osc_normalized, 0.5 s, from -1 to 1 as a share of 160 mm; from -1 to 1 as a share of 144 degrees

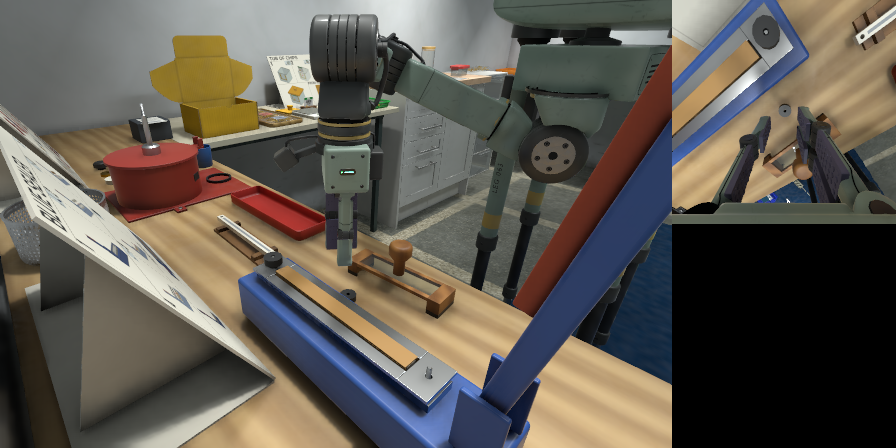R 689 -67 902, 0 0 -100, -58 -82 0, 34. Base. Camera 979 268 1161, -57 -69 -46, -77 64 0

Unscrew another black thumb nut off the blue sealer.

[0.283, -0.132, 0.258, 0.001, 0.000, -0.361, 0.44, 0.000, 0.000, 0.000]
